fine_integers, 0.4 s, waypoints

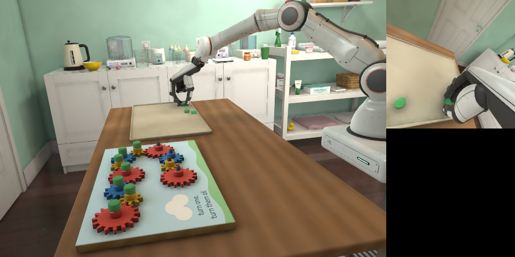R 614 -595 27, 0 0 -100, 87 -50 0, 16, tips 21 46 177, 34 82 178, 9 83 178, -14 57 94, -30 55 84. Base. Camera 797 786 348, -15 -94 -31, -98 18 -5
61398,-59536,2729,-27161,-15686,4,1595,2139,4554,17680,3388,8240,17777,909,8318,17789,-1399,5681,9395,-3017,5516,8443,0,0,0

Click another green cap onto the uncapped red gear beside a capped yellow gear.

61409,-59515,2855,-27172,-15706,9,0,2239,5754,17380,3288,7740,17677,869,7800,17573,-1388,5681,8700,-2878,5701,7773,5,6,1
